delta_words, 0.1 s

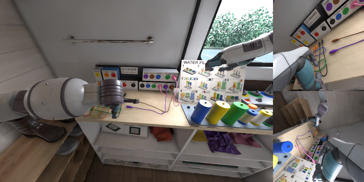R 376 170 417, 6 77 64, -100 1 8, 13, tips 24 35 134, 26 82 135, 8 54 93. L -133 414 367, -19 98 -3, 21 1 -98, 14, tips 24 -34 133, 26 -83 135, 9 -54 92. Base. Head 0 35. Camera 454, 0 58 81, 100 0 0

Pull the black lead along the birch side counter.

R down 1 away 1 tipaway 0t500499499i499500500m500500500 L left 3 down 8 away 16 ccw 4 tipleft 1 open 1t500500500i500500500m500500500 B500500500
